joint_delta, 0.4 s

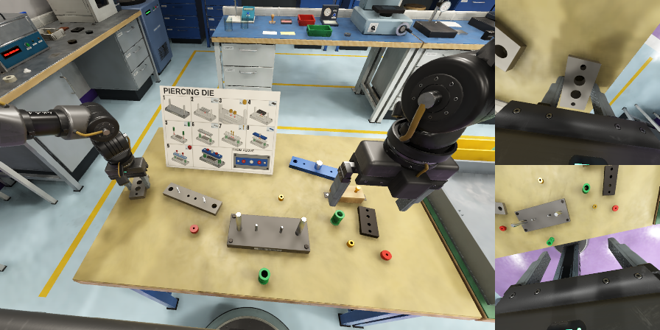R joints 123 33 -86 144 -79 34 -154, 337 -191 313, 0 0 -100, 0 -100 0, 110. L joints 93 46 -124 84 -59 5 -38, 535 431 14, 0 1 -100, -22 97 1, 50. Torso joints 786. Base. Camera 128 6 629, 66 5 -75, 8 -100 0

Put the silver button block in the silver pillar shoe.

R500501501502501500501500 L539513508529462509509490 B500500500
